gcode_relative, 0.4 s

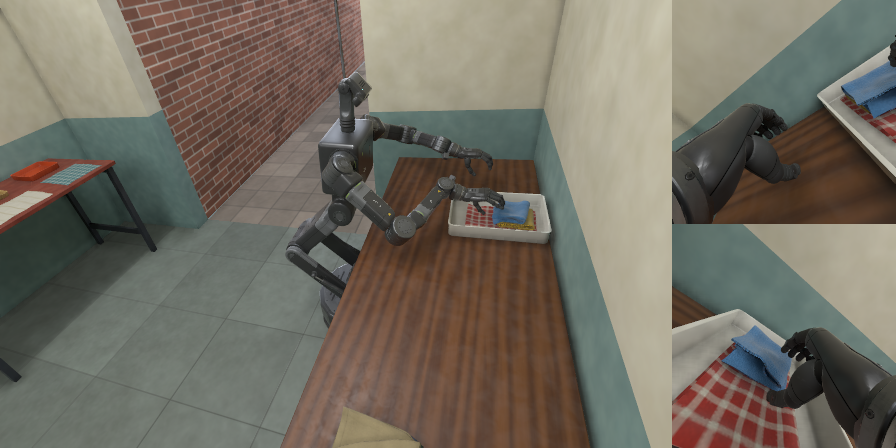R 617 -17 71, 58 3 -81, 81 0 58, 66, tips 15 6 124, 21 87 125, 4 87 125, -13 88 122, -28 89 109. L 572 230 113, 50 -5 -87, -87 0 -50, 59, tips 15 -10 125, 21 -84 126, 4 -84 126, -13 -84 122, -27 -86 109. Base. Camera 499 -1392 986, -32 75 -58, 94 30 -13

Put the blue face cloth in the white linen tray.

T1 G91 G1 X-0.3 Y-7.0 Z-0.1 A-0.1 B0.3 C0.0 S68.3
T1 M100 (little) 0.2 1.0 -1.0
T2 G91 G1 X0.0 Y0.0 Z0.0 A0.0 B0.0 C0.0 S58.9
